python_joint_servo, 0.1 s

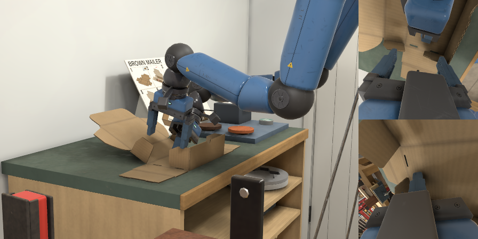R joints -19 19 67 35 -75 13, 526 67 16, 2 59 -81, 0 -81 -59, 0. L joints -10 7 102 7 -93 -77, 524 110 89, 26 -17 -95, -97 -5 -25, 93. Torso joints 801. Base. Camera -189 1291 371, 49 -86 -17, -87 -50 1
right.servo_j([-0.327, 0.335, 1.163, 0.614, -1.301, 0.224])
right.gripper.move(0.000)
left.servo_j([-0.174, 0.130, 1.779, 0.122, -1.621, -1.345])
left.gripper.move(0.093)
torso.move(0.801)
base.move(0.000, 0.000, 0.000)

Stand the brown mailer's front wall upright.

right.servo_j([-0.328, 0.345, 1.124, 0.605, -1.296, 0.219])
left.servo_j([-0.166, 0.153, 1.721, 0.118, -1.547, -1.356])
torso.move(0.800)
